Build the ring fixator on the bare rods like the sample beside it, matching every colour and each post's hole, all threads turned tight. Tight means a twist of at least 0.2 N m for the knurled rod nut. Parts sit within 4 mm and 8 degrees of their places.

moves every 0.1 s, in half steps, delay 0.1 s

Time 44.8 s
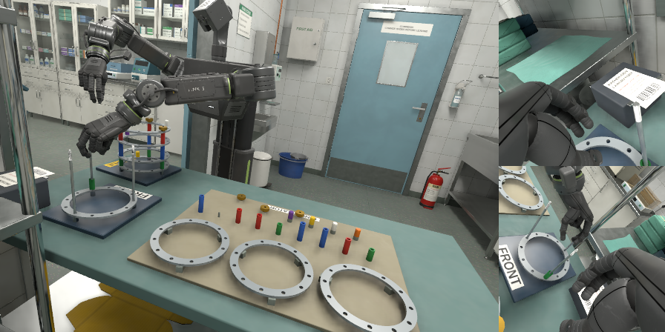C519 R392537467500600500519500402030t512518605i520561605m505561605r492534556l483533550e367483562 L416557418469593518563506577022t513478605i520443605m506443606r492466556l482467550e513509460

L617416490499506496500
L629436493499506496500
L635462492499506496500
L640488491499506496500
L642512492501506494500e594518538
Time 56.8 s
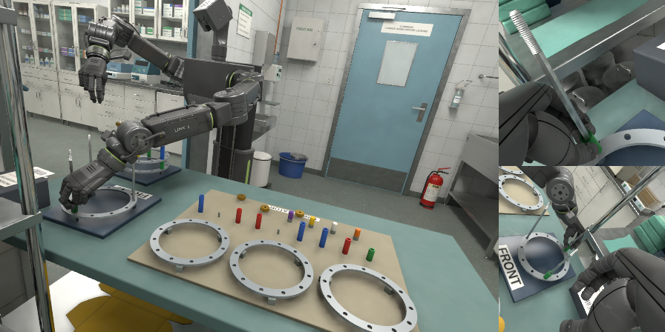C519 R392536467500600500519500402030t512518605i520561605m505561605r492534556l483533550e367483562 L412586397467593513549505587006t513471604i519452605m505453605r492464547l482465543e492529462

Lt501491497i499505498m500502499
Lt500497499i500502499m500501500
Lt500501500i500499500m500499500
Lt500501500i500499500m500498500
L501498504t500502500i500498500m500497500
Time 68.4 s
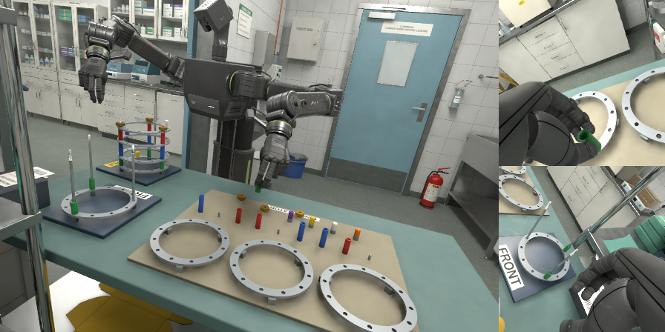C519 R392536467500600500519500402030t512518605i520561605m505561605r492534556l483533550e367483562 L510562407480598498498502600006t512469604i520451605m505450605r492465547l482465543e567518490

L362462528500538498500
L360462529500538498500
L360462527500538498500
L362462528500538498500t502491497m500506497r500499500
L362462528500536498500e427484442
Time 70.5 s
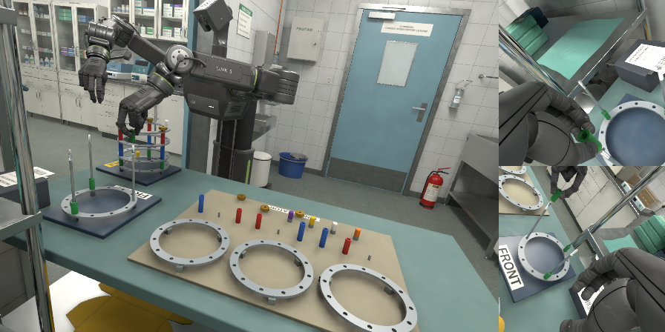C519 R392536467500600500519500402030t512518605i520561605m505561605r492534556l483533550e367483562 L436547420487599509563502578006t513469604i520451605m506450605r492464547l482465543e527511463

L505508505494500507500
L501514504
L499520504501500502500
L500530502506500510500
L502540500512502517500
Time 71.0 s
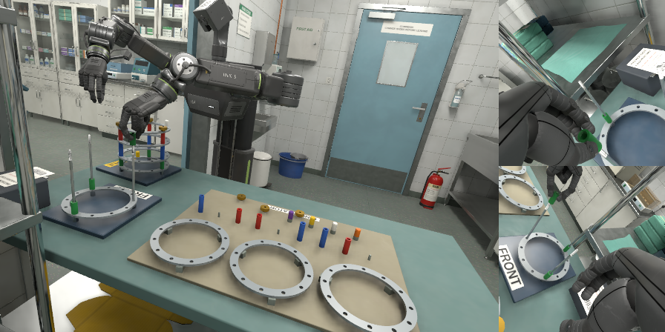C519 R392536467500600500519500402030t512518605i520561605m505561605r492534556l483533550e367483562 L436549420482598506563507578006t513469604i520451605m506450605r492464547l482465543e530513463

L506560499519502523500
L504580499521502525500
L502602500e507538504
L502616500507500512500e494538499
L500610502
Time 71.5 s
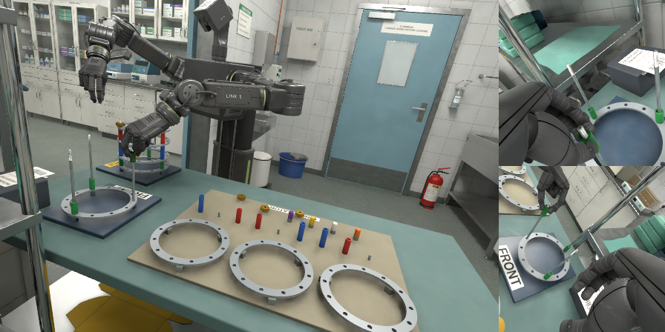C519 R392536467500600500519500402030t512518605i520561605m505561605r492534556l483533550e367483562 L436564420469594517563506578006t513470604i520451605m506451604r492464547l482465543e532520464

L499596504
L499578504500500500500
L499568504
L499552504
L499538504
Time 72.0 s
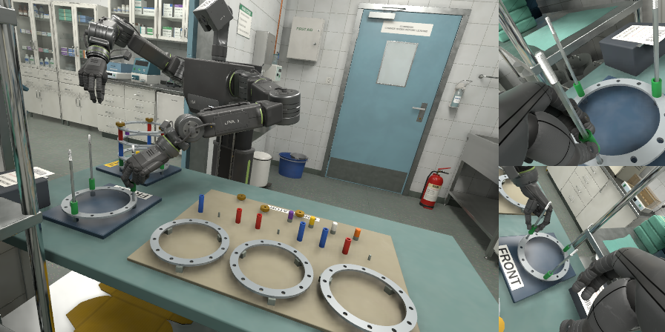C519 R392536467500600500519500402030t512518605i520561605m505561605r492534556l483533550e367483562 L436582420468593518563507578006t513470604i519451605m506451604r492464547l482465543e530526464

L500526502
L500516502
hold
Lt500493498i500503499m500503499
Lt500498500i500501500m500501500
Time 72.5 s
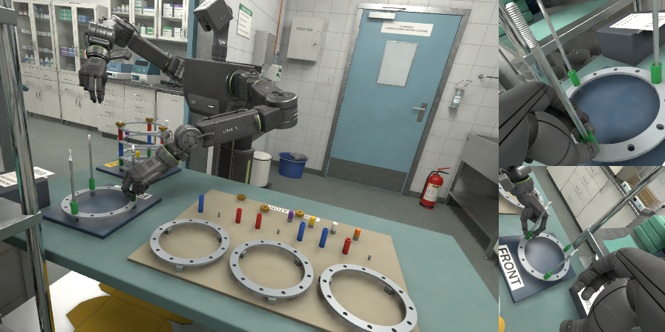C519 R392536467500600500519500402030t512518605i520561605m505561605r492534556l483533550e367483562 L436587420468593518563507578007t513470604i519451605m506451604r492464547l482465543e529527464

Lt500501500i500499500m500499500
Lt500501500i500499500
Lt500502500i500498500m500498500
Lt500502500i500497500m500497500
Lt500505500i500495500m500494500r500501501l500500501
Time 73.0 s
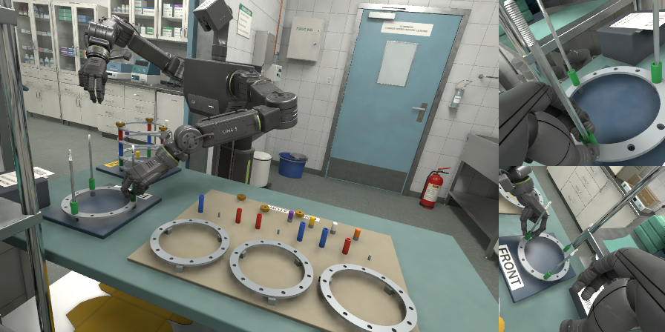C519 R392536467500600500519500402030t512518605i520561605m505561605r492534556l483533550e367483562 L436587420468593518563507578011t513473605i520449605m506449604r492464547l482465543e529527464

L501498504t500505500r500502503l501502502
Li500497500m500497501r500501505l500501504
Lt500502500l500501503
Li500499500m500499501r500500502
Lr500500502l500500503
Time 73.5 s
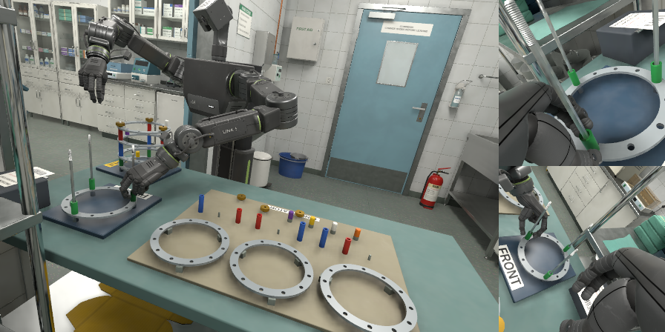C519 R392536467500600500519500402030t512518605i520561605m505561605r492534556l483533550e367483562 L436587420468593518563507578022t512478604i520444605m506443605r492466552l482467547e529527464

hold
Lr500500502
Lr500500502
Ll501500501
hold
L502490500
L509478496
L527460490
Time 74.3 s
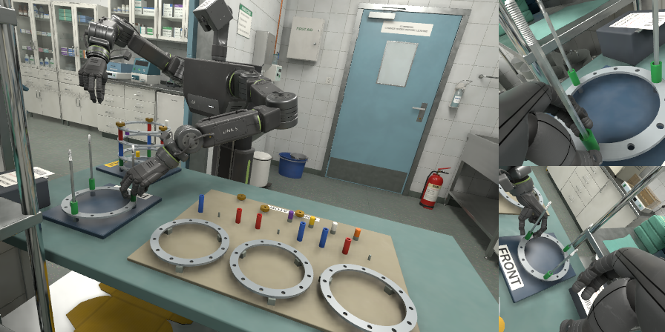C519 R392536467500600500519500402030t512518605i520561605m505561605r492534556l483533550e367483562 L437587420468593518563507578022t512478604i520443605m506443605r492466555l482467550e529527464

L553442484499498498500
L584442484497494495500
L610458493496492491500
L629478503496490489500
L637490509497488487500
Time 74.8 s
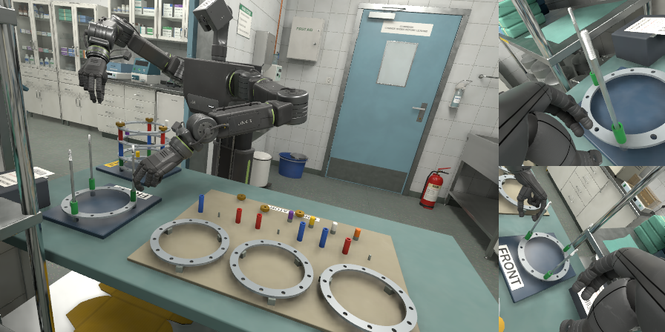C519 R392536467500600500519500402030t512518605i520561605m505561605r492534556l483533550e367483562 L451578417470594515560506580022t512478604i520443605m506443605r492466555l482467550e543522469

L641496510497488487500
L641498512497488487500
L641500512497488487500
L641500512495488487500
L641498512495488487500
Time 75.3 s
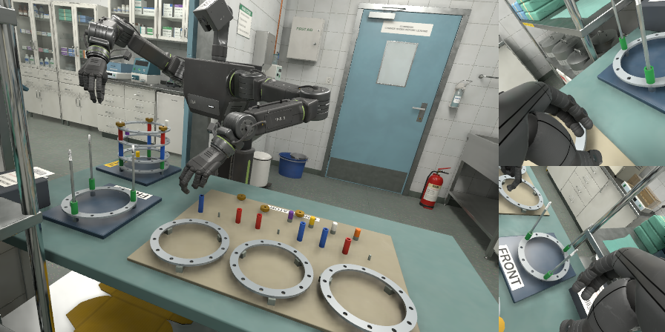C519 R392536467500600500519500402030t512518605i520561605m505561605r492534556l483533550e367483562 L479577418477597511554503584022t512478604i520443605m506443605r492466555l482467550e560519482

L641498512497488487500e562486570
L641498512497488487500e558490571
L640500514497488487500e552492569
L641498512495486487500e545492570
L639498512495486487500e538490566
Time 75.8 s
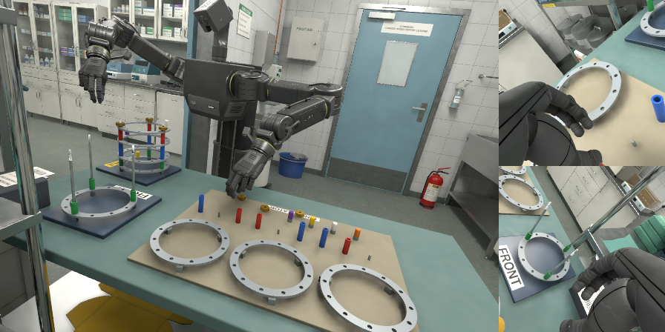C519 R392536467500600500519500402030t512518605i520561605m505561605r492534556l483533550e367483562 L508577420485599506547502589022t512478604i520443605m506443605r492466555l482467550e572516497

L639500512495488487500e533490563
L641500512497488487500e528494558
L641500512497488487500
L641498512497486487500
L633506512497488487500
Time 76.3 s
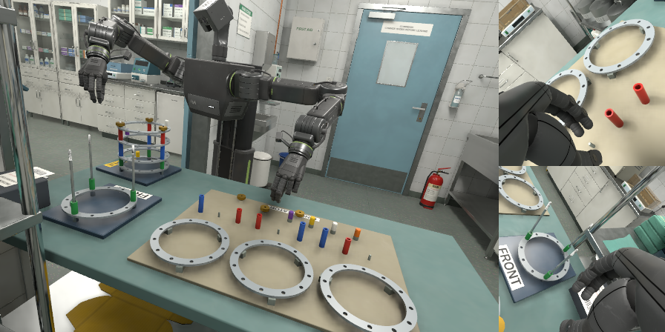C519 R392536467500600500519500402030t512518605i520561605m505561605r492534556l483533550e367483562 L537578422493600502539501592022t512478604i520443605m506443605r492466555l482467550e578515510

L619518511496488489500
L592532509496492491500
L558540505497494493500
L528536504
L510524502
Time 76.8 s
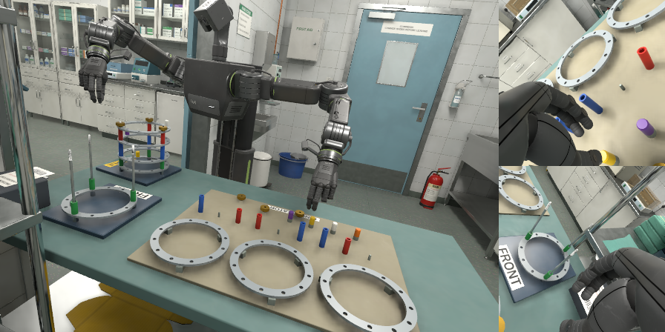C519 R392536467500600500519500402030t512518605i520561605m505561605r492534556l483533550e367483562 L557583423499600500533500595022t512478604i520443605m506443605r492466555l482467550e579515514

hold
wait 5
L500498502
hold
hold
L501510502
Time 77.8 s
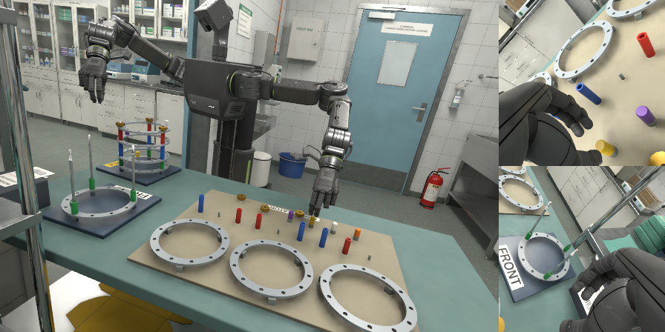C519 R392536467500600500519500402030t512518605i520561605m505561605r492534556l483533550e367483562 L557586423500600500532500595022t512478604i520443605m506443605r492466555l482467550e579515513

L501522502
L501530502
L500530502
L499524504
L497516503
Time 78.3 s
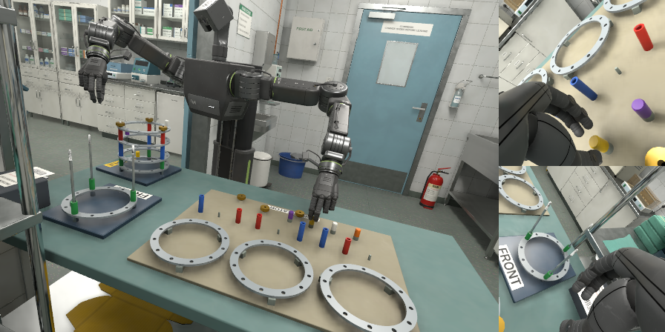C519 R392536467500600500519500402030t512518605i520561605m505561605r492534556l483533550e367483562 L558590423500600500532500595022t512478604i520443605m506443605r492466555l482467550e578516512

L499508504
hold
hold
Lt500497500i500502500m500503500
Lt500495500i500504500m500505500
L500498502t500495500m500506500
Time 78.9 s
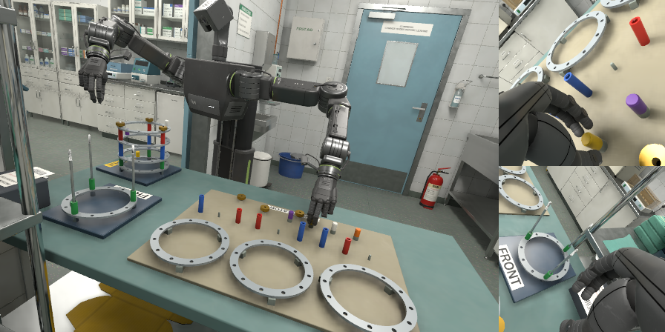C519 R392536467500600500519500402030t512518605i520561605m505561605r492534556l483533550e367483562 L558592423500600500532500595020t512477605i520444605m506445605r492466555l482467550e578516511

Lt500495500i500504500m500506500
Lt500496500i500504500
Lt500497500i500504500
Lt500497499i499500500m500502499
Lt501493497i499502499m499503498r500500499l500500499
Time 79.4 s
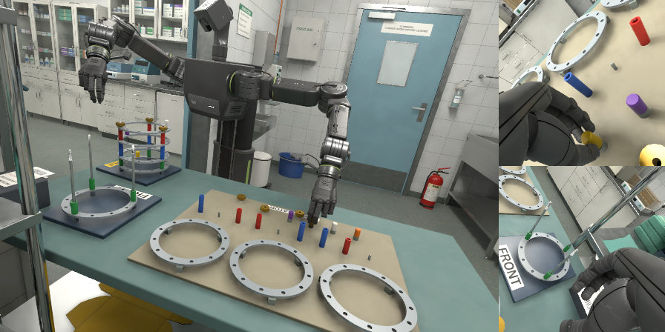C519 R392536467500600500519500402030t512518605i520561605m505561605r492534556l483533550e367483562 L558592423500600500532500595009t512472605i520449605m506451606r492466555l482467550e578516511

Lt501489496i499504498m499505497r500500497l500500498
Lt501491497m500504498
Lt500494499m500502500l501500498
Lr500500498l501500498
Lr500500498
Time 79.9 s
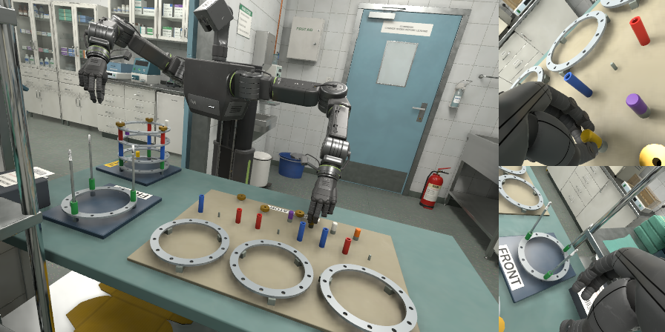C519 R392536467500600500519500402030t512518605i520561605m505561605r492534556l483533550e367483562 L558592423500600500532500595006t512470604i520449605m505453605r492466552l483467547e578516511

Lt501493498m500502499r500500498l500500498
hold
Li499505499m500503499r500500498l500500498
hold
hold
